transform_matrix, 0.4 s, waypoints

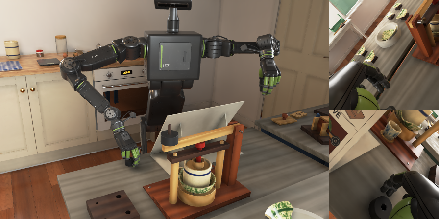R 389 -256 781, 0 -1 -100, 84 54 0, 62, tips 15 8 125, 24 85 125, 6 85 125, -10 40 66, -21 39 59. L 410 335 1099, 0 -1 -100, -99 13 0, 32, tips 15 -24 124, 24 -70 125, 7 -71 125, -10 -40 66, -21 -39 59. Base. Camera 1516 -327 1483, -91 18 -37, 18 98 3
right matrix: -0.542 0.840 0.002 0.389 0.840 0.542 -0.006 -0.256 -0.006 -0.002 -1.000 0.781; gripper: 0.062; thumb: 0.015 0.008 0.125; index: 0.024 0.085 0.125; middle: 0.006 0.085 0.125; ring: -0.010 0.040 0.066; little: -0.021 0.039 0.059
left matrix: -0.133 -0.991 -0.003 0.410 -0.991 0.133 -0.009 0.335 0.009 0.002 -1.000 1.099; gripper: 0.032; thumb: 0.015 -0.024 0.124; index: 0.024 -0.070 0.125; middle: 0.007 -0.071 0.125; ring: -0.010 -0.040 0.066; little: -0.021 -0.039 0.059
base: 0.000 0.000 0.000

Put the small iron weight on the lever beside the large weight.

right matrix: -0.542 0.840 0.002 0.389 0.840 0.542 -0.006 -0.256 -0.006 -0.002 -1.000 0.782; gripper: 0.053; thumb: 0.015 0.012 0.125; index: 0.024 0.080 0.125; middle: 0.006 0.080 0.125
left matrix: -0.133 -0.991 -0.003 0.410 -0.991 0.133 -0.010 0.335 0.010 0.001 -1.000 1.099; index: 0.024 -0.071 0.125; ring: -0.010 -0.040 0.065
